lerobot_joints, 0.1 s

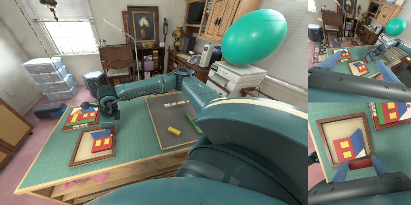R joints 83 41 -89 111 -110 77 11, 472 -115 955, 28 12 -95, 85 -50 19, 66. L joints 49 40 -1 111 -83 86 -10, 466 191 1246, 42 -85 -33, -88 -46 8, 110. Torso joints 420. Base. Head -43 39. Camera 92 -59 1359, 57 -53 -63, -68 -73 0
{"right_j1.pos": 82.7, "right_j2.pos": 40.7, "right_j3.pos": -89.1, "right_j4.pos": 111.5, "right_j5.pos": -110.2, "right_j6.pos": 76.5, "right_j7.pos": 11.5, "right_grip.pos": 60, "left_j1.pos": 49.3, "left_j2.pos": 40.0, "left_j3.pos": -0.7, "left_j4.pos": 111.3, "left_j5.pos": -83.4, "left_j6.pos": 85.6, "left_j7.pos": -10.2, "left_grip.pos": 100, "t1.pos": 419.9, "forward.pos": 0.0, "left.pos": 0.0, "turn_left.pos": 0.0, "pan.pos": -43.1, "tilt.pos": 38.9}

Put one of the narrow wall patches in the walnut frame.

{"right_j1.pos": 80.8, "right_j2.pos": 32.4, "right_j3.pos": -87.0, "right_j4.pos": 103.3, "right_j5.pos": -106.3, "right_j6.pos": 74.4, "right_j7.pos": 10.7, "right_grip.pos": 51, "left_j1.pos": 49.2, "left_j2.pos": 40.0, "left_j3.pos": -0.7, "left_j4.pos": 111.3, "left_j5.pos": -83.4, "left_j6.pos": 85.5, "left_j7.pos": -10.3, "left_grip.pos": 100, "t1.pos": 419.9, "forward.pos": -0.2, "left.pos": 0.0, "turn_left.pos": 0.0, "pan.pos": -43.0, "tilt.pos": 38.9}
